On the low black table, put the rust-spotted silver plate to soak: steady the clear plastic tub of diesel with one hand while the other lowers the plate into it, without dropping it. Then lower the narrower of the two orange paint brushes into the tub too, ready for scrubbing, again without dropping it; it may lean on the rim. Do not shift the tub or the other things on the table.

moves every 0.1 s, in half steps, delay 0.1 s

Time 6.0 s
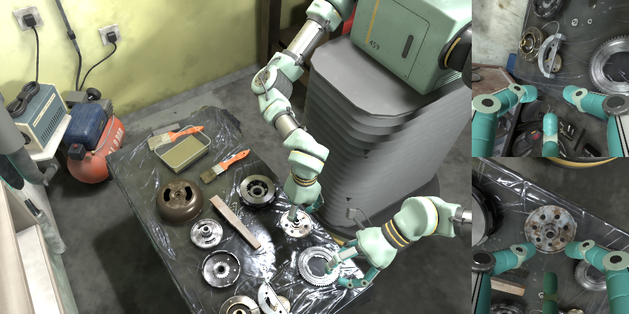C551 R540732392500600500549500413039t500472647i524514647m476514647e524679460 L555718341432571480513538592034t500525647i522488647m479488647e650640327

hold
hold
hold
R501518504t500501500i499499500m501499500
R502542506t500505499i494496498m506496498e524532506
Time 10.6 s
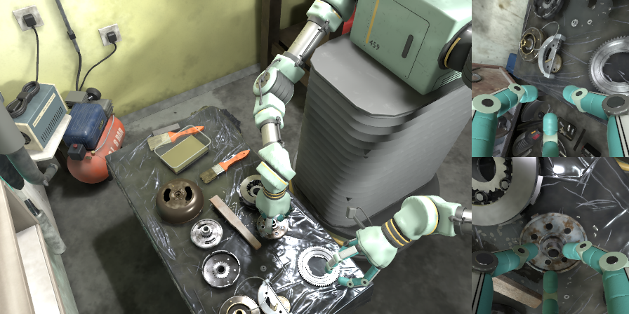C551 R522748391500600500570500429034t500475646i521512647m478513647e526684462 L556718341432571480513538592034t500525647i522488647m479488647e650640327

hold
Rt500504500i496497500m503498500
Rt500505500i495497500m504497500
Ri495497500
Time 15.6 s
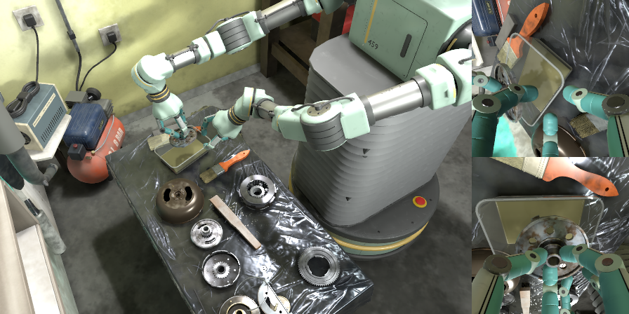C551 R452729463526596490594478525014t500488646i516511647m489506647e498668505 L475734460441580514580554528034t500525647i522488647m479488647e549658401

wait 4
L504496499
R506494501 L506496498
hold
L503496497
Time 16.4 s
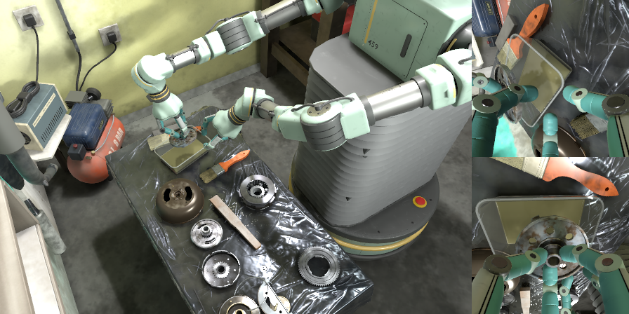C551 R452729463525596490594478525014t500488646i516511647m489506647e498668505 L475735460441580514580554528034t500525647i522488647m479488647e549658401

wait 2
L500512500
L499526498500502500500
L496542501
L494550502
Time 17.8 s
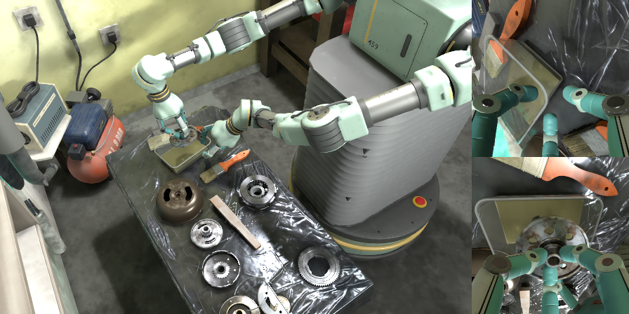C551 R452729463525596490594478525014t500488646i516511647m489506647e498668505 L473745460442580514580554527030t500523647i520489647m480489647e551666407

Lt500497499i497501499m504502499
Lt500496498i494503498m506504497
Lt500498499i498501499m502501499
Lt500494499i495503498m505503498
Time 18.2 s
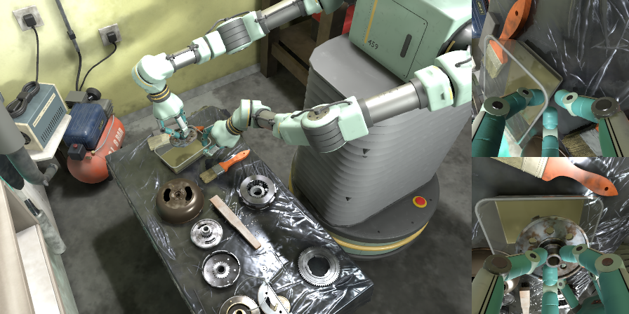C551 R452729463525596490594478525014t500488646i516511647m489506647e498668505 L473745460442580514580554527011t500514646i513493646m489494646e551666407

Li497502499
hold
hold
Li497502499
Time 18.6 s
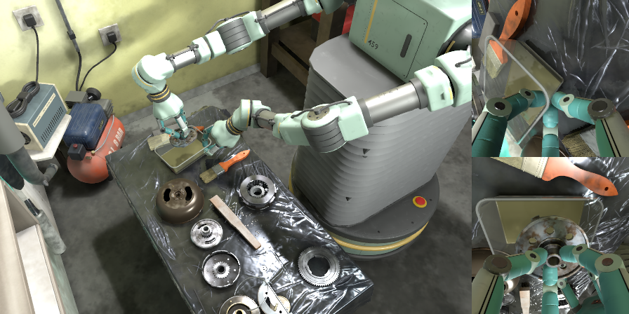C551 R452729463525596490594478525014t500488646i516511647m489506647e498668505 L473745460442580514580554527005t500510646i511493646m492496645e551666407

hold
hold
R504510499502500499500
R506526498503500495500
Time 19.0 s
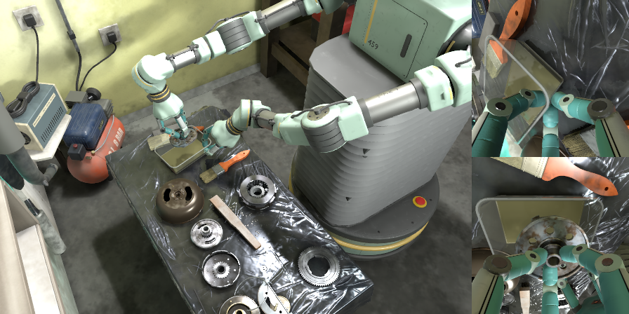C551 R452729463525596490594478525014t500488646i516511647m489506647e498668505 L473745460442580514580554527005t500510646i511494646m492496645e551666407

R506544498505500493500
R507554496506500492500
R510554499
R511550501505502496500
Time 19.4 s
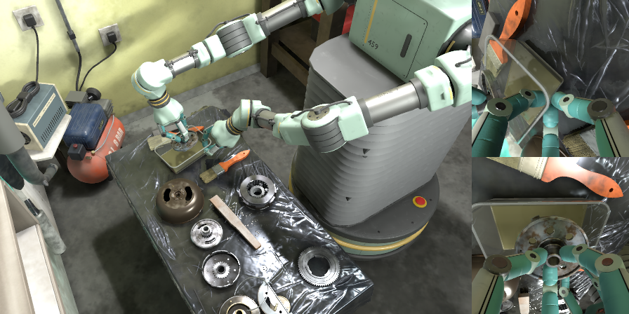C551 R453735462529595492593474525014t500488646i516511647m489506647e498667499 L473745460442580514580554527005t500510646i511494646m492496645e551666407

R512540505
R514532507
R512524508
R514518507
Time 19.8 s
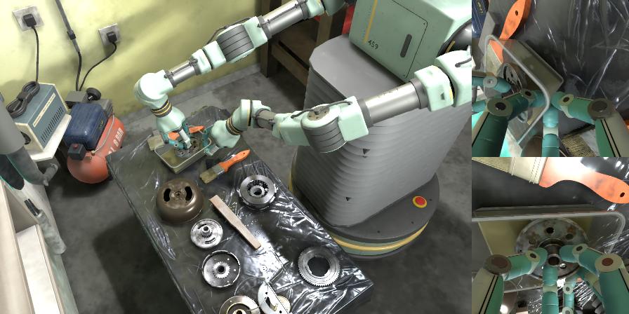C551 R454742463530595493593472523014t500488646i516511647m489506647e499666491 L473745460442580514580554527005t500510646i511494646m492496645e551666407

hold
R510504502i481488489m518490488
R507498502t500509495i486490492m512493492
Rt500498499i495495497m502500497
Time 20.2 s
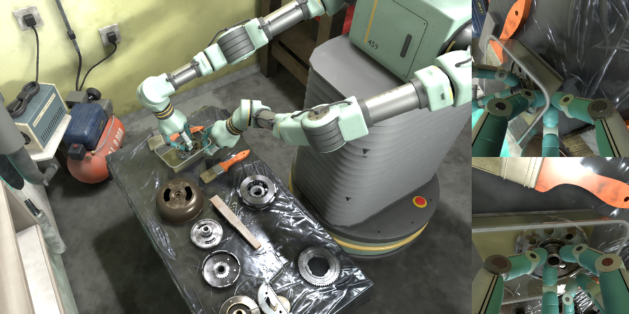C551 R454746463530595493593472523014t500488646i516511647m489506647e500667491 L473745460442580514580554527005t500510646i511494646m492496645e551666407

Rt500491501i501499500m494504500
Rt500491501i502500500m492505501
Rt500492501i503501501m491505502
Rt500497500i502501500m496502501
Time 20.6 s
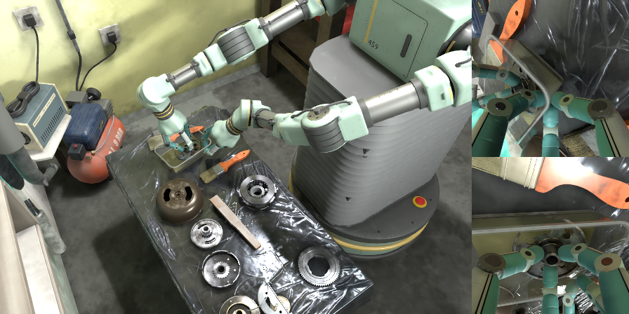C551 R454746463530595493593472523021t500481647i517510646m485509646e500666490 L473745460442580514580554527005t500510646i511494646m492496645e551666407

hold
Rt500501500
hold
hold
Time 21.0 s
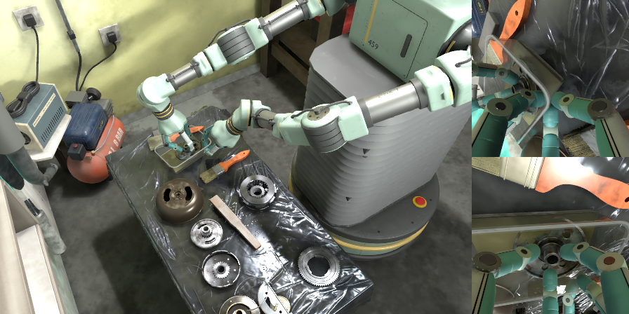C551 R454746463530595493593472523027t500478647i519511646m481511647e500666490 L473745460442580514580554527005t500510646i511494646m492496645e551666407

hold
R507486502
R505474503 Lt500503500i501500499m498498501
R504458505 Lt500510501i506496500m491494502
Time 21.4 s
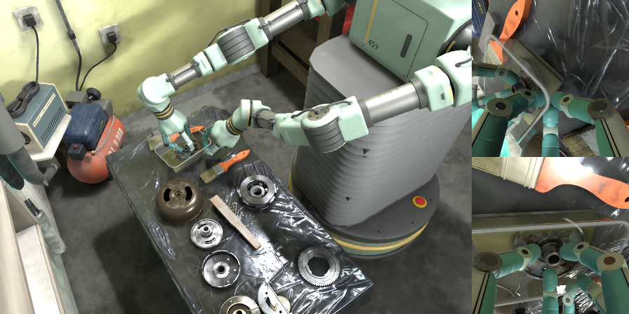C551 R454746463530595493593472523027t500479647i519511646m481511647e500666491 L473745460442580514580554527005t500510646i511494646m492496645e551666407

R504444505500498503500 L503494500t500514501i510494501m487492502
R503438503 L507476499t500512501m488493501
R503440503 L513454497i506497501
R503450503 L519426489
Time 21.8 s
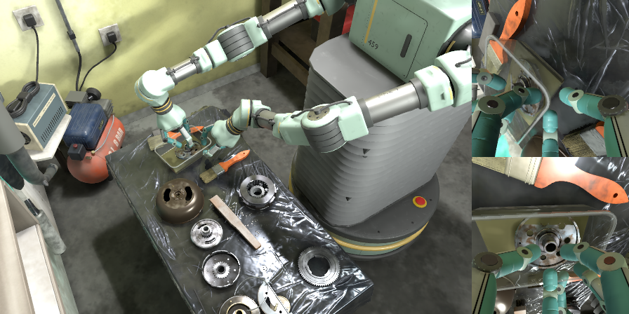C551 R454739464529595493593473524027t500479647i519511646m481511647e499669498 L473745460442580514580554527028t500522647i519489647m482490646e551665406

R504458502500500503500t500496500i503502500m497502500 L525410480
R516468500499498508500t500493500i506504500m494504500 L525418461
R531476500497498515500 L523434447
R543480501495496522500i504502500 L520452434
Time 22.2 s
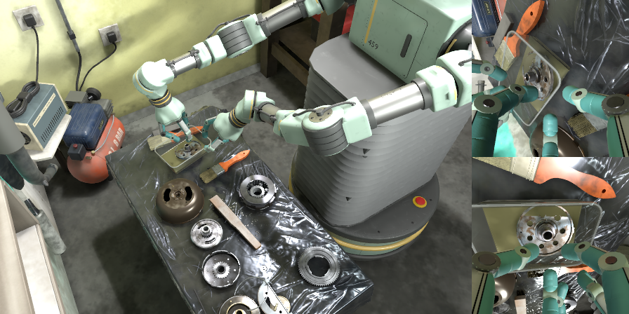C551 R454733464528596493594474524033t500475647i521512646m479512647e499669503 L476734458441580514580554527034t500525647i521488647m478488646e550659398

R557486500495496528500 L519460419e514466420
R570490499493494535500 L521462400501500502500e524462404
R584496498492492540500 L523460377
R594500497490490545500 L525462362
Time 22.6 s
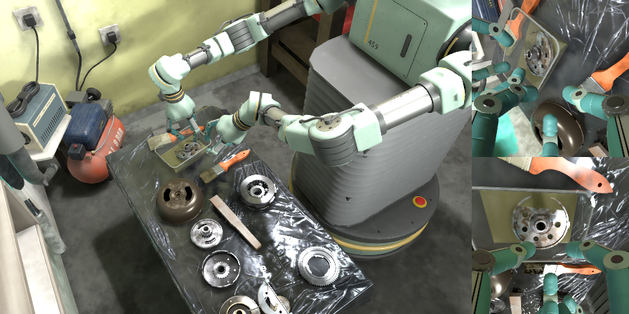C551 R460731464515599492596488527041t500472647i525514646m475514647e503677517 L479727447441580514580554527034t500525647i521488647m478487646e552653386

R600502495489490546500 L526462356
R601502496487490547500 L527462360500500503500e554460396
R601504496487490547500 L523466374
R601504496488490549500 L519472398
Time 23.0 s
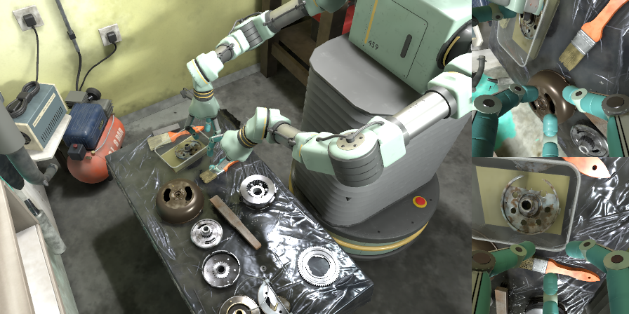C551 R473732463492599487594512531041t500472647i525514646m475515647e511685532 L483722426441579515579554528034t500525647i521488647m478487646e559647368

R601506496488490549500 L515480428
R600510495488490549500 L509486458
R597510497490490547500 L506492479
R590510498490492545500
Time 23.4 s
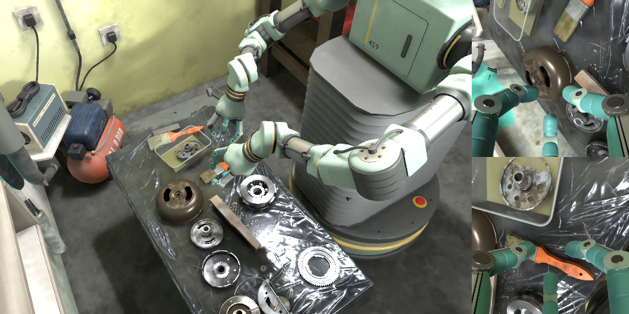C551 R488733463468593480586537534041t500472647i525514646m475515647e522693541 L485719413440579515579555528034t500525647i521488647m478487646e565643359

R581508497492494540500
R564506499493494532500e565538519
R547504497494496524500e550528513
hold
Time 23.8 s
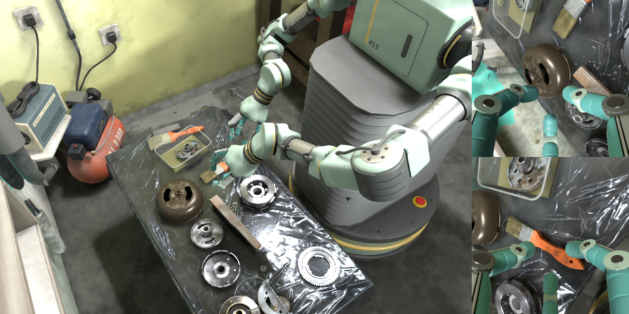C551 R501735462448582474574558535041t500472647i525514646m475515647e535701547 L485719412440579515579555527034t500525647i521488647m478487646e566643358

hold
hold
hold
hold
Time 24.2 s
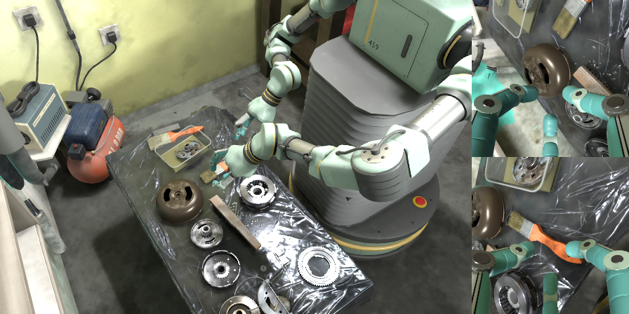C551 R503735462445579472571561535041t500472647i525514646m475515647e537702547 L485719412440579515579555527034t500525647i521488647m478487646e566643358

hold
hold
R500498500
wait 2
R495510494501500502500
R491524486
R485546476
R480560470
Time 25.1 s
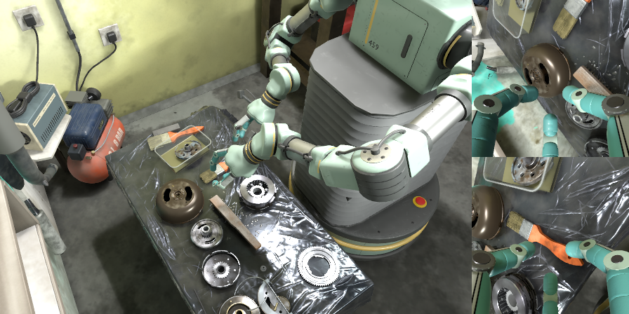C551 R502737461445579473571561535041t500472647i525514646m475515647e537702547 L485719412440579514579555527034t500525647i521488647m478487646e566643358

R480566473
R481562477498498501500
R487552485
R491540492
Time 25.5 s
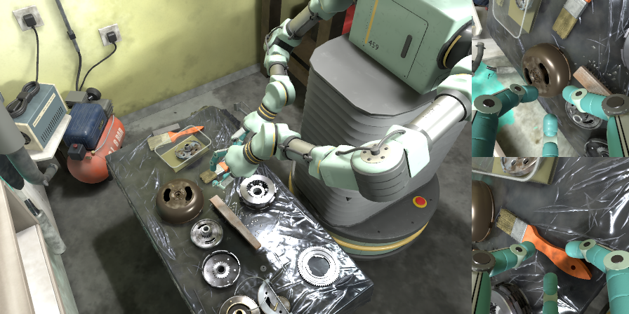C551 R499747457445579473570561536041t500472647i525514646m475515647e537704543 L485719412440579515579555527034t500525647i521488647m478487646e566643358

R496526495
hold
hold
Rt500505500i497500501m503500501
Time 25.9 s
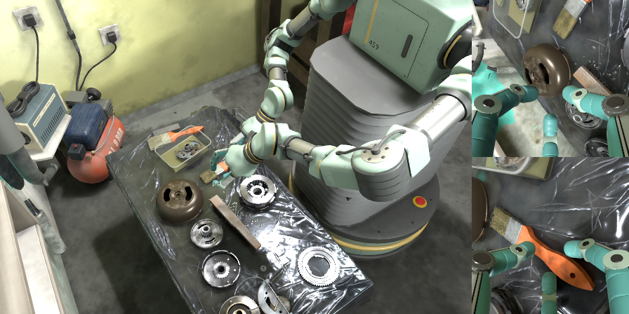C551 R498751456445578472570562536039t500472647i525512646m476512646e537704543 L485718412440579515579555527034t500525647i521488647m478487646e566643358

Rt500513500i490497501m510496501
Rt500513500
Rt500511500i490497501m511496501
Ri501503500m500503500
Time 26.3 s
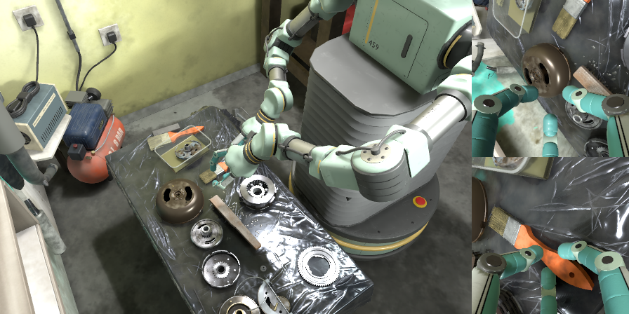C551 R498751456445578472570562536021t500484647i518508647m482507647e537704543 L485719412440579515579555527034t500525647i521488647m478487646e566643358

Rt500502498i494500498m506500497
Rt500506496i488497494m513497493
Rt500511493i481493490m520492489
Rt500511494i480492490m521492489
